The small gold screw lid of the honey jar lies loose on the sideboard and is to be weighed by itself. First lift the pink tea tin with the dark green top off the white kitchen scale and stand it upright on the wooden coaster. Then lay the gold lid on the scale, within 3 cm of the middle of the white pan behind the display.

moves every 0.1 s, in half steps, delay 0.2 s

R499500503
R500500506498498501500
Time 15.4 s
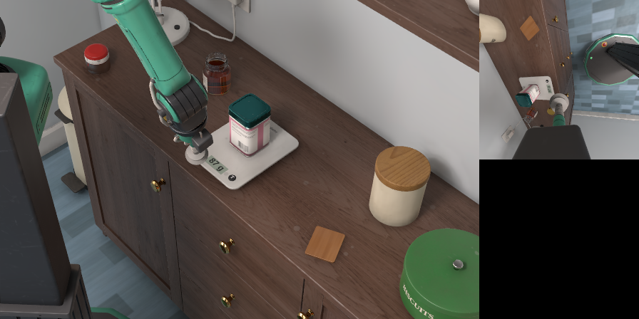C548 R476782508503592540423527442040e437649489

R503502514496494500500
R508504525492488497500
R511506534488482496500
R512508542481478497500
R514510546476476494500
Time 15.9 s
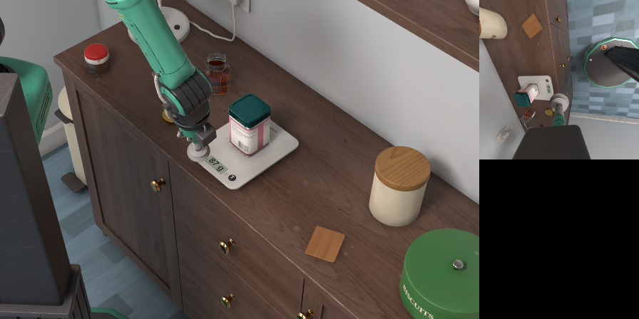C548 R478783512501594535428525435040e438649493

R515508548475476491500
R512508547476476488500
R513508549477476485500
R515510550479478480500
R521512558484478476500
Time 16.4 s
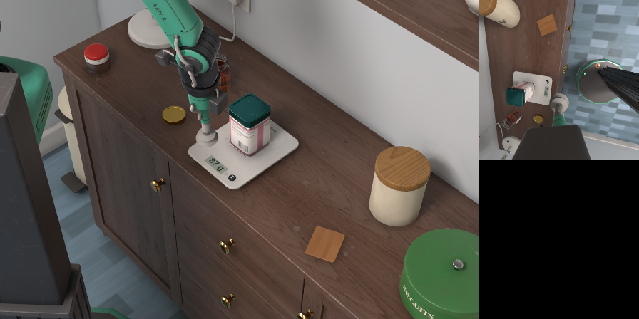C548 R482786524504599514446514417040e439649507

R521512565491478471500
R525514574499480470500
R525516580507482469500
R530516587512484470500
R529516590514484471500
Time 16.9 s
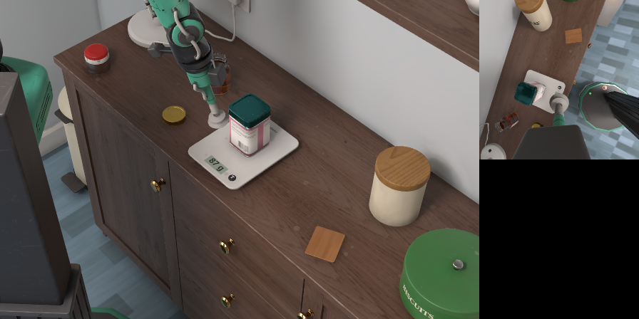C548 R488789541526596511467519408040e438652520

R525516587514486475500
R521514576512486480500
R517510555508490486500
R511506534505494491500
R507502517
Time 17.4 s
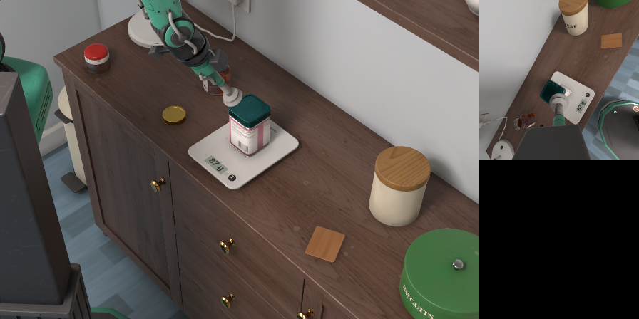C548 R495793561541588524483533407040e439660529

R502500506
R500498500502500499500
R497500499
hold
hold
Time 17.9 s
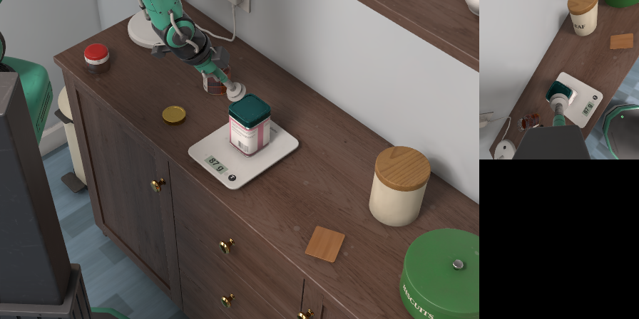C548 R496794563543587526485535408040e440661530

R501504504499500503500
R506514509498498505500
R513526516494498511500
R517536521488498518500
R520540524485498523500
R518544523484498526500
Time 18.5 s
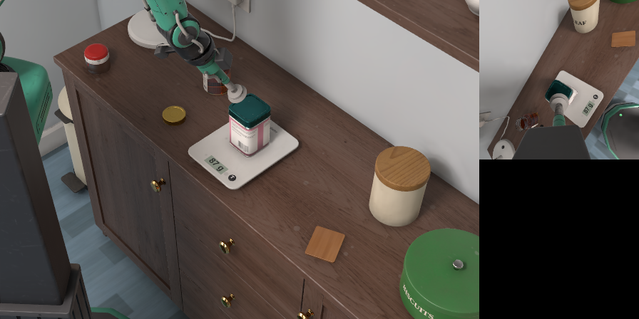C548 R498798566538590524484531407040e443666533

R516544519484498524500
R515544516485498521500
R511540511489500517500
R509534507495500510500
R508528503
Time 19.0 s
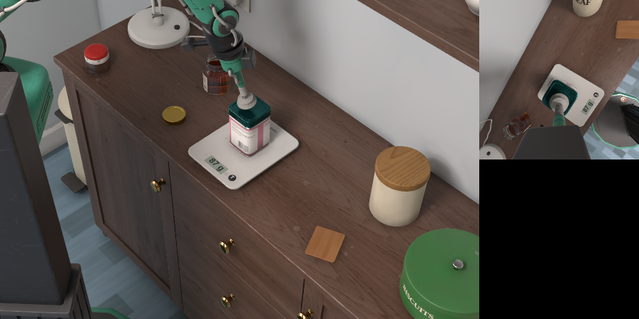C548 R502810571518598511480514403040e449681538

R505524502500500500500
R503516501
R500508500
hold
R497502499500500500460
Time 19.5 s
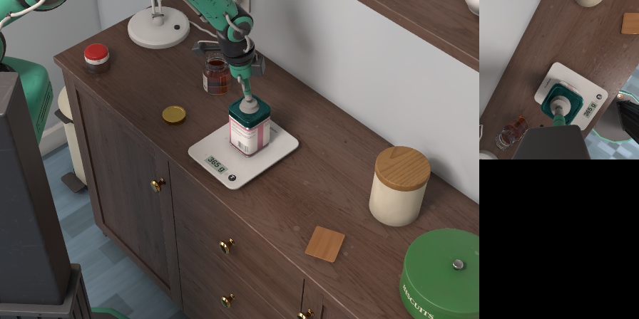C548 R504815572514599509480512403040e451687539

hold
hold
hold
R500500500
R504492505
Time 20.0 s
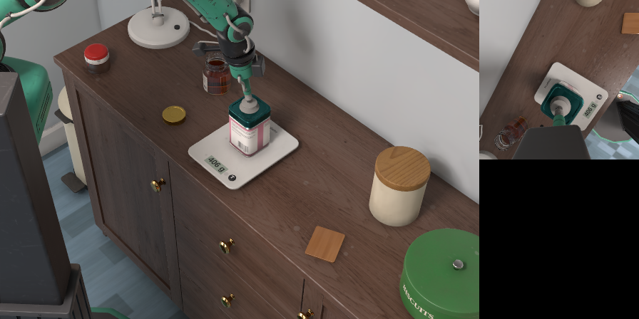C548 R504816572514599509480512403000e451687539

R509484505
R508474499
R508468493501502497500
R508472488501504497500
R509484490
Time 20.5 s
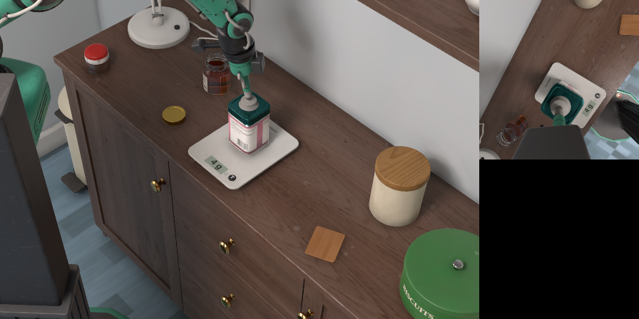C548 R504811571514599509480512403000e450683538

R506494493
R506498500
hold
hold
hold
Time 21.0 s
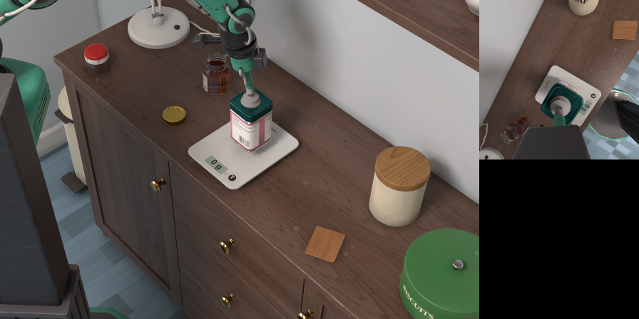C548 R505808569514599509478512403000e450681537

hold
R504502505
R507502506
hold
R503502503501500497500
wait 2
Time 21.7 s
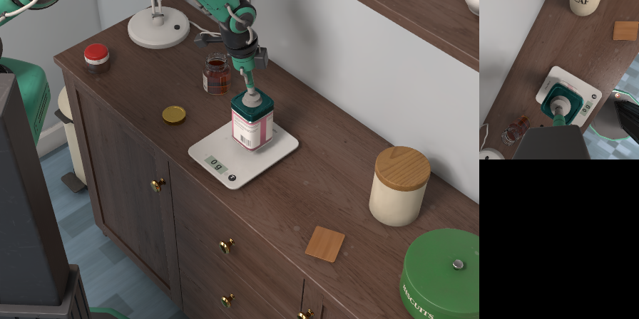C548 R506808570515599509478512403000e451682537

R503502503502500499500
R504502500
R510500487502504499500
R518500474501506497500
R531498453501510497500
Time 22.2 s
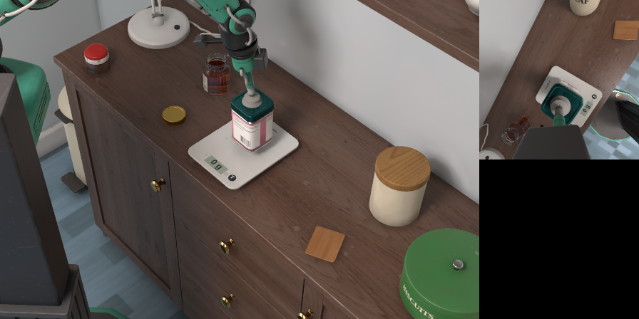C548 R506808569515598509477512403000e451682536

R541498435499514498500
R551498417500518500500
R558500406500518500500
R562500400499518498500
R560502401499518498500
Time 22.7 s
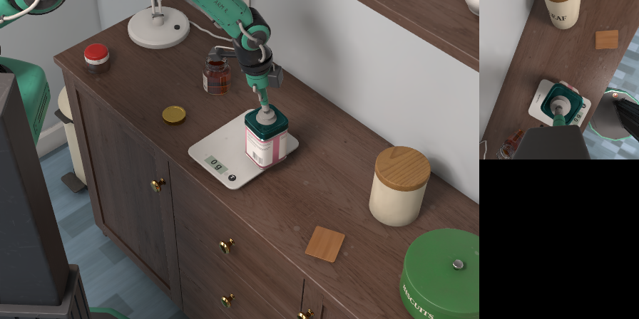C548 R516807550516598508465513407000e456682526

R560506401499518498500
R560506401501518497500
R560508401501518497500
R560508401499518498500
R560510401499516496500
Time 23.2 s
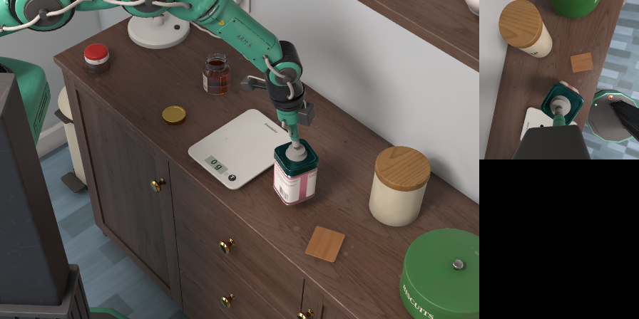C548 R531808524516599505451513414000e462688511

R558512406499516496500
R549522423499514498500
R538532444499510498500
R522538468499506496500
R514534486
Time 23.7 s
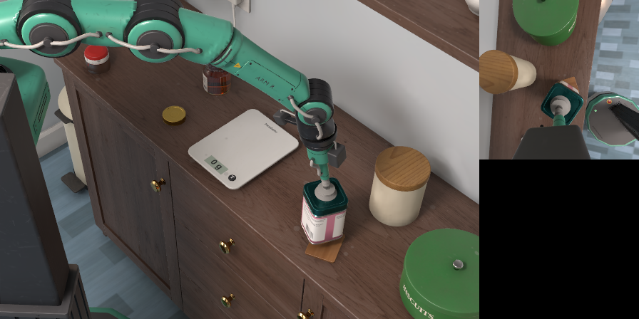C548 R543813502516599503440512421000e466702500

R508528499
R505522502500500500530
R505512502
hold
hold
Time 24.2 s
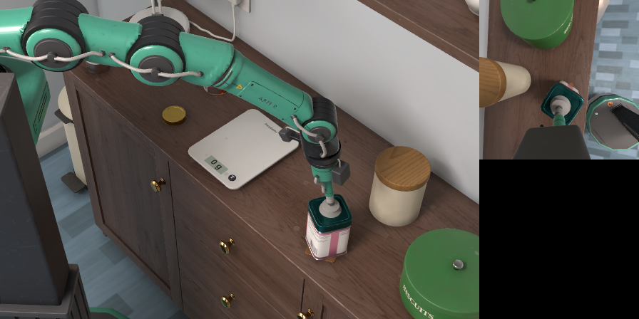C548 R544818500517599502439512422040e466710499

hold
hold
R492488501
R493474503
R490454506499500498500
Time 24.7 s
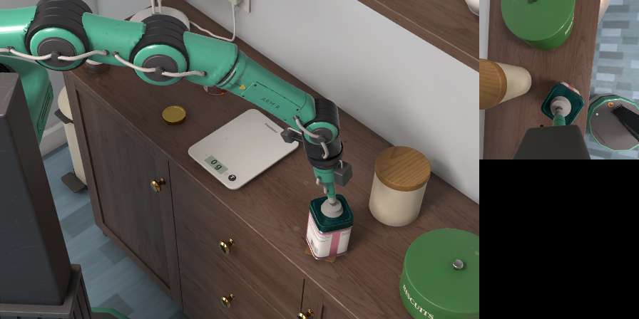C548 R545818500518598502439512422040e466707499

R481444512497500497500
R466446524497496493500
R451466539498494490500
R437486557500490485500
R427498572502488482500
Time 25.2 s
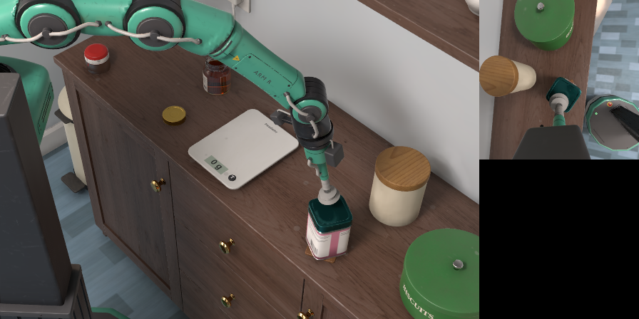C548 R539807505523597501442515420040e463687502

R419506577503486480500
R417508580504484477500
R417512580506482478500
R418516582505482481500
R417518584505482485500
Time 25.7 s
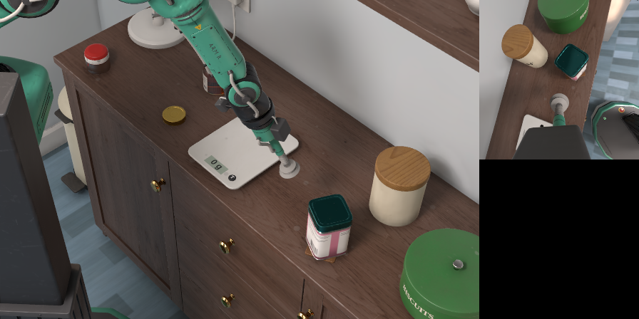C548 R519808524540591508457527414040e455675512

R416520582503480490500
R418518582503478497500
R418520582504476500500
R418520582503476501500
R416520580503476501500
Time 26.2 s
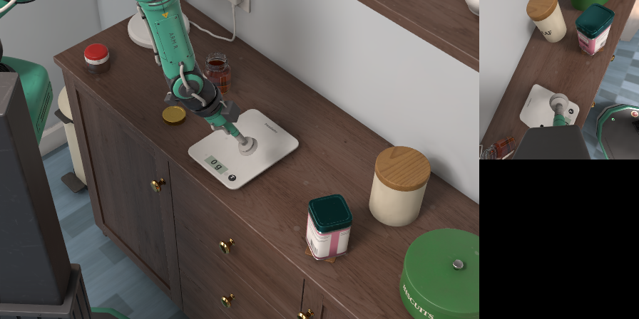C548 R498813545544588518475532408040e449676525

R416520580503476501500
R417520580503474501500
R417520580503474501500
R417520578503472501500
R419520579503472501500
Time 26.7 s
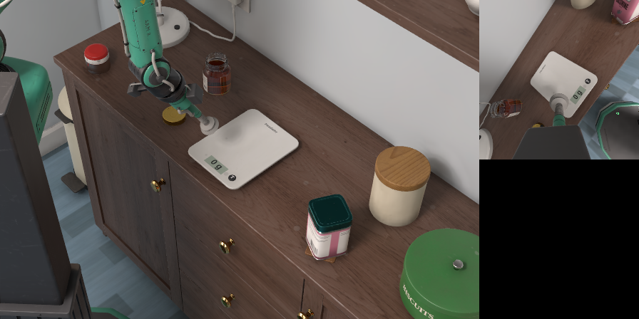C548 R476819566538588528495533406040e440680539

R422518576501472502500
R429516566501476502500
R442512555501480502500
R459508538503486501500
R475506523503490501500
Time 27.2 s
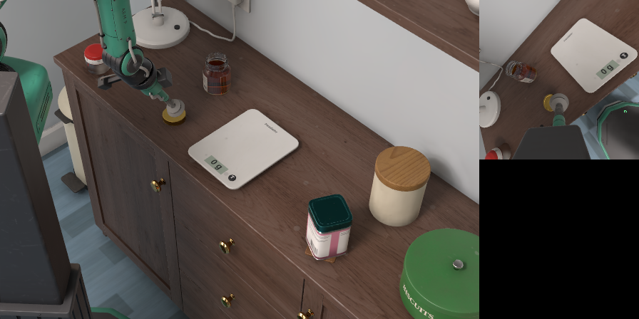C548 R458823584531588536516533407040e430684551

R488502509
R497500503500498500500
R502498499
hold
R501498497
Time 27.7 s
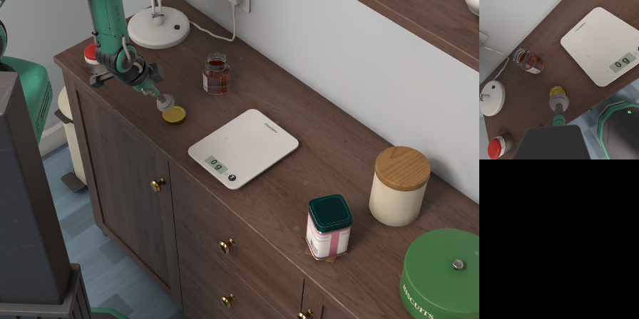C548 R454824588529588538520533408040e428685553

hold
R499498496
R498496494
hold
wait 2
R501508504497500503500
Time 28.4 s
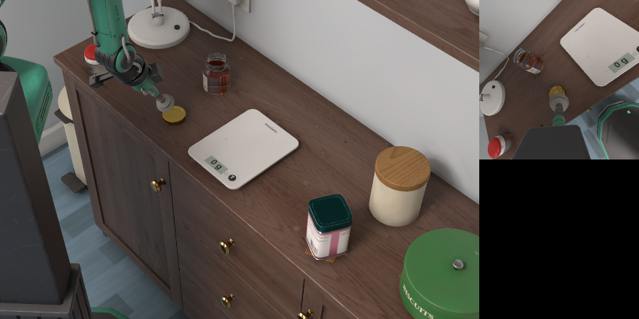C548 R454824587529588538520533408040e428685553

R503518512493498505500
R505530524487498510500
R507538528482498514500
R507540529477498518500
R507540523475496518500
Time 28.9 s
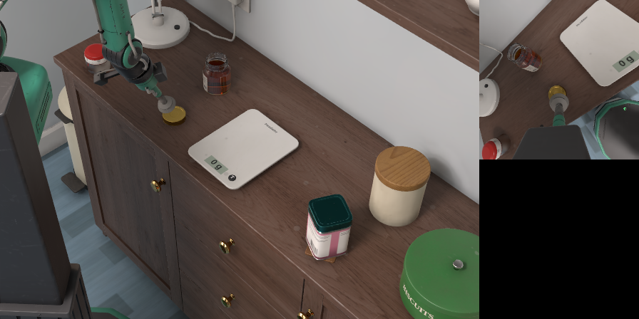C548 R455830591523592531519527406040e429689555

R508540520476498516500
R506542515480500514500
R504538511487500510500
R505532507494500507500
R504526505
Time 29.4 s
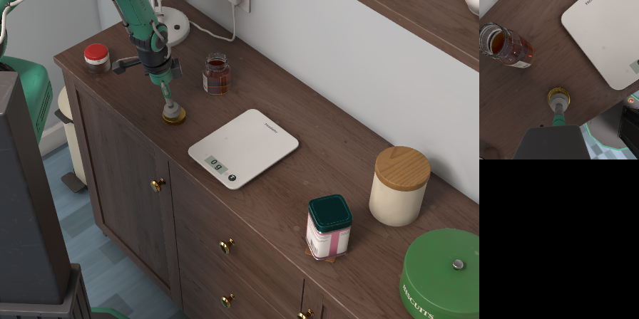C548 R457841596509599513518511402040e430701559

R504520505500500500500
R501514502
hold
hold
R499500498500500500460
